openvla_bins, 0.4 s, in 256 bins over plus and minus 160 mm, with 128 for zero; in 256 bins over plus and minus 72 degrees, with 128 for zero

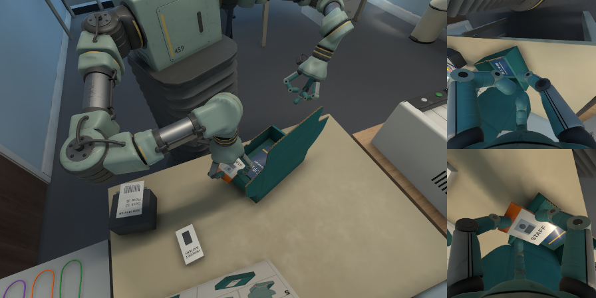R 15 60 670, 7 58 81, 71 -60 37, 50, tips 0 -27 137, 34 13 140, -34 13 140. L 262 -174 789, -32 78 53, 63 -24 73, 9, tips 0 0 147, 16 -9 108, -17 -9 108. Base. Camera 704, -7 -58 -81

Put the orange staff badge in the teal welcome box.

188 105 155 128 130 130 63 128 128 128 128 128 128 128 128 128 128 128 128 128 128 128 17 128 128 128 128 128 128 128 128 128 128 128 128
